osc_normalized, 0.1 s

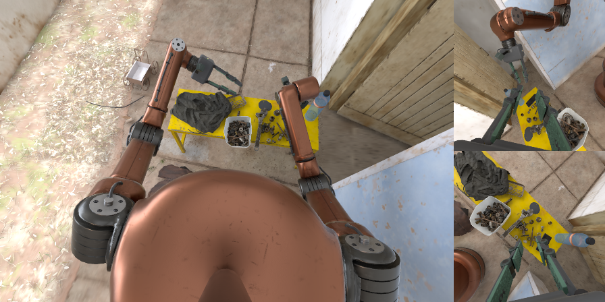R 672 -184 824, 34 3 -94, 81 -52 27, 34. L 660 63 934, -13 -90 -42, -57 42 -71, 34. Camera 76 8 1692, 36 5 -93, 15 -99 0

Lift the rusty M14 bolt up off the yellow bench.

[0.000, -0.001, -0.060, 0.000, 0.000, 0.000, 0.50, 0.001, 0.000, -0.061, 0.000, 0.000, 0.000, 0.50]
